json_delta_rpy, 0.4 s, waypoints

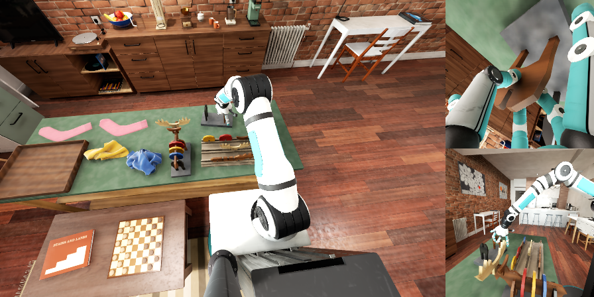R 811 77 115, 47 -13 -87, 19 98 -4, 6, tips 0 -10 146, 94 -31 144, 6 9 146, -6 9 146, -98 -32 141. Camera 42 179 896, 51 -6 -86, -11 -99 0

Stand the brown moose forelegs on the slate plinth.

{"arm": {"position": {"x": -1.2, "y": -1.7, "z": -3.5}, "rotation": {"roll": 0.6, "pitch": -0.1, "yaw": 0.3}, "thumb": {"thumb_x": 0.0, "thumb_y": 21.4, "thumb_z": -15.0}, "index": {"index_x": 0.7, "index_y": -0.1, "index_z": -0.4}, "middle": {"middle_x": -8.0, "middle_y": -16.6, "middle_z": -11.5}, "ring": {"ring_x": 8.4, "ring_y": -18.6, "ring_z": -13.0}, "little": {"little_x": -2.0, "little_y": -0.6, "little_z": -0.9}}}
